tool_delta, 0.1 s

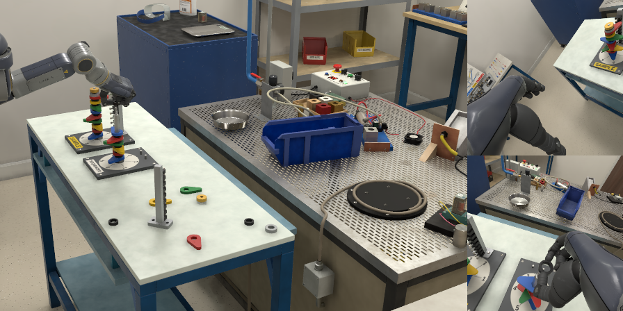R -342 683 1863, -16 91 37, 91 0 40, 11, tips 18 28 106, 18 65 108, 6 44 66, -10 42 59, -22 41 53. L -728 544 1794, 0 100 0, 5 0 -100, 96, tips 15 12 123, 21 -106 124, 4 -106 125, -13 -107 122, -28 -104 102. Base. Camera 886, 1 41 91, 100 -2 0

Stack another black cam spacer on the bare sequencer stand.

R503495505503500495497t499501499i501496499m500500501r500500501l501500501 L500500500500500500500 B500500500
